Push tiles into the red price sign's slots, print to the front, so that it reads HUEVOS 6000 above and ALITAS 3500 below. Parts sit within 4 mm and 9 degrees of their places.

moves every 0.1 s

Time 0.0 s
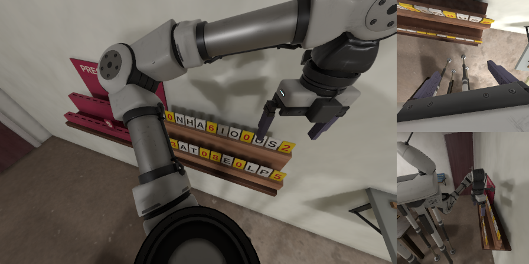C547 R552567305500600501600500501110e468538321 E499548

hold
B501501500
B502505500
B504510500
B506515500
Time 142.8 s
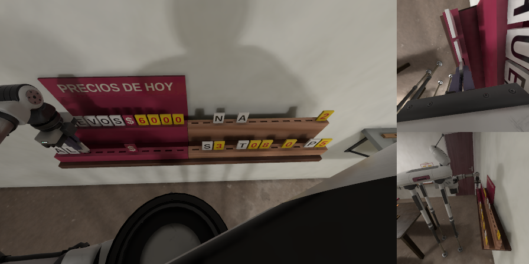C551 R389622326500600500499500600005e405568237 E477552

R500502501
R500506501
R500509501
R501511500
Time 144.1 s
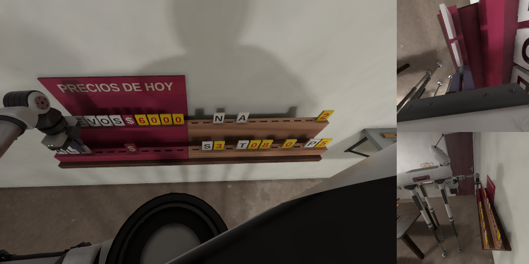C551 R389627327500600500498500600005e404570237 E477552

hold
R500500500500500500500
hold
hold
hold
R500500500500500500511
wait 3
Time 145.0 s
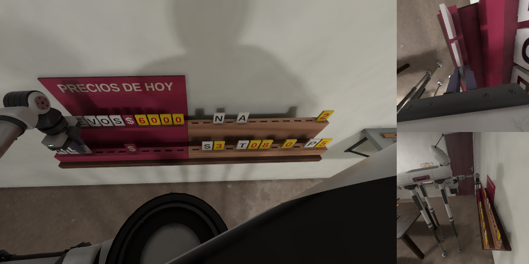C551 R389627327500600500498500600016e405570237 E477552

R500498500500500500510
R500491500
R503483500
R509475500
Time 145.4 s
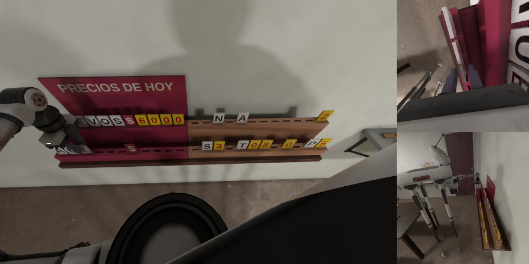C551 R390623327500600500498500600026e405568237 E477552

R518473500
R532480501
R544489501500500499500
R550496501
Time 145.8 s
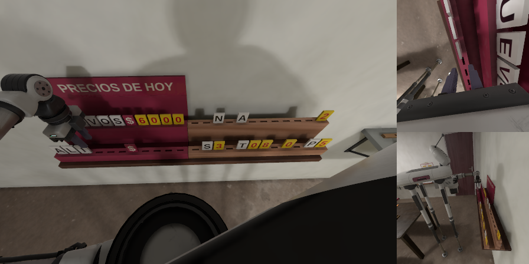C551 R403615327500600500498500600026e405563236 E477552

R554499502
R555500502
R555500502
R555500502
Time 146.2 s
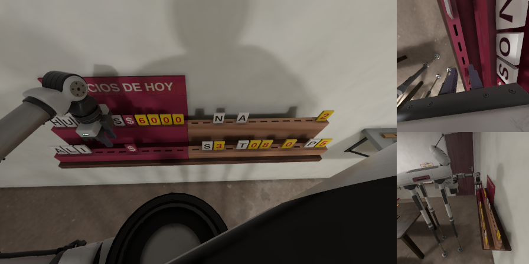C551 R426615328500600500498500600026e406561239 E477552

R555500502
R555500502
R555500502
R554500502
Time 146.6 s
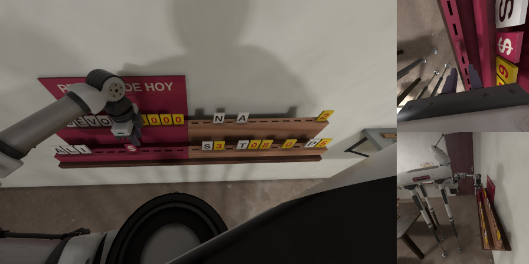C551 R450615328500600500498500600026e406558248 E477552

R554500502
R555500502
R555500502499500500500
R555500502
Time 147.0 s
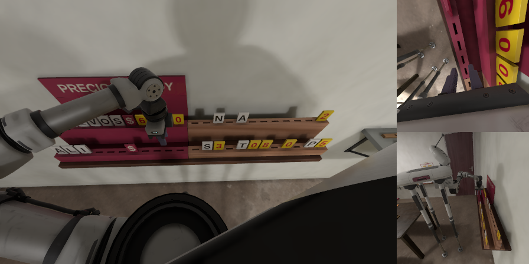C551 R474614329500600500498500600026e409553265 E477552

R555501502
R554500501
R554500501
R554500502
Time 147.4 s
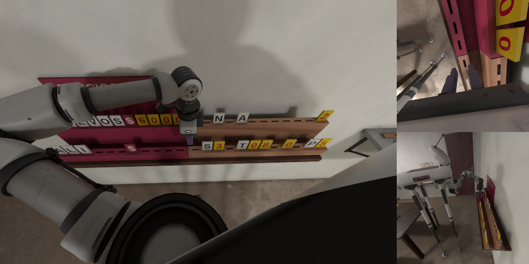C551 R497615329500600500498500600026e418548286 E477552

R555500503e531498550
R555500502e533512553
R554500502e538512550
R554500502
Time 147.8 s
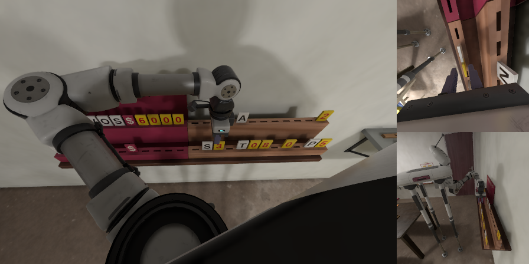C551 R521615330500600500498500600026e433550308 E477552

R553501502
R547506501
R538514501
R525521501
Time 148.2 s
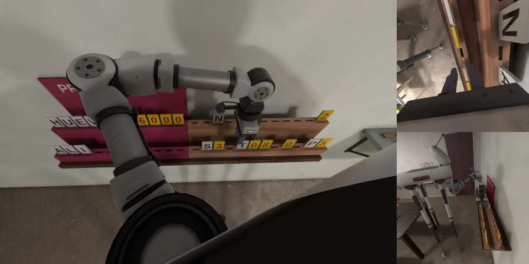C551 R541617330500600500498500600026e451549321 E477552

R514524501
R505521501
R501516500
R500508500
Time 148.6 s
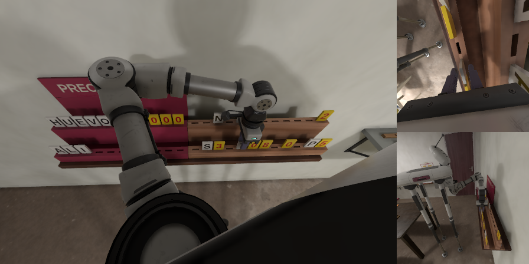C551 R545626330500600500498500600026e455553325 E477552

R500502500
hold
hold
R500500500500500500474
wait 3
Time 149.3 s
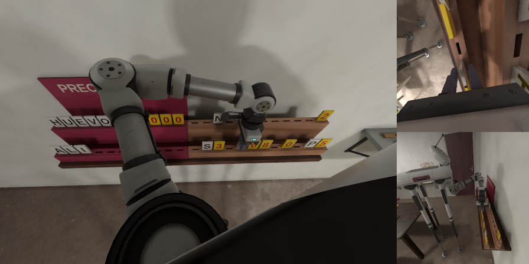C551 R545627330500600500498500600019e455553325 E477552

hold
hold
R500498500
R500492500
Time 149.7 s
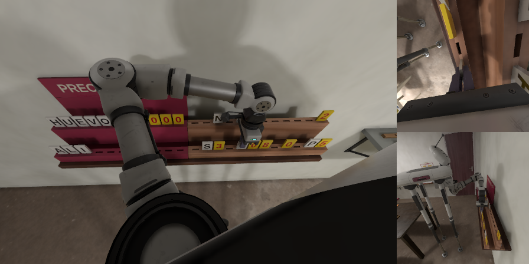C551 R545627330500600500498500600005e455553325 E477552

R500484500
R499473500
R497465500
R489463499e488494491
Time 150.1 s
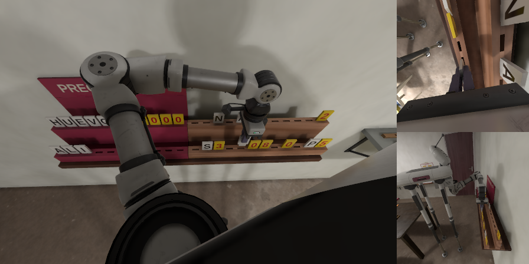C551 R544616330500600500498500600005e454548323 E477552

R479466499e479506490
R465474499e468508482
R455484499e460506473
R449493498
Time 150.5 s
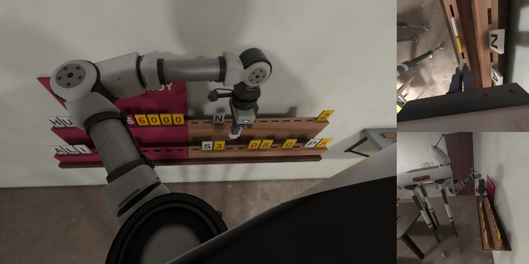C551 R531604330501600500498500600005e441550315 E477552

R447498498
R446500498e459504457
R446500498e463503454
R446500498
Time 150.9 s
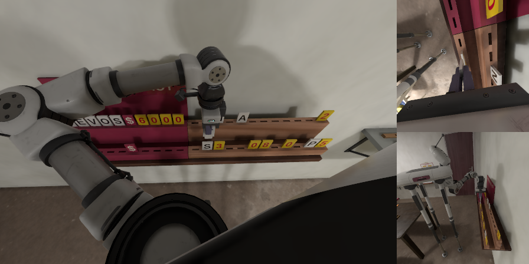C551 R508604329501600500498500600005e423553297 E477552

R447500498
R446500498
R446500498
R446500498e482510454
